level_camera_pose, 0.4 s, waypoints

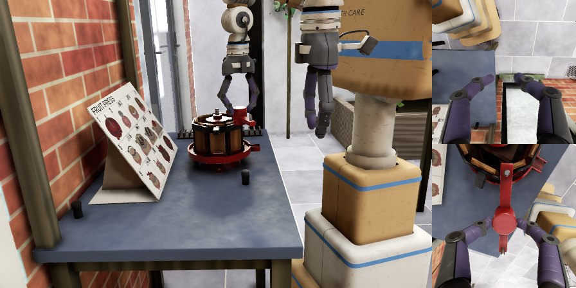R 54 226 963, -1 100 0, 94 1 34, 33, tips 0 -24 145, 0 25 146. L 158 166 563, 0 100 0, 1 0 -100, 31, tips 0 24 146, 0 -24 146. Base. Camera 441, -2 32 95, 100 5 0
R513557491499600500594501534033t500500500i500500500 L540541391500600500501500400031t500500500i500500500 B500500500

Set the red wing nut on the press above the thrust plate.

R502548515500600500583500556019t500521492i500469487 L540541391500600500501500400032
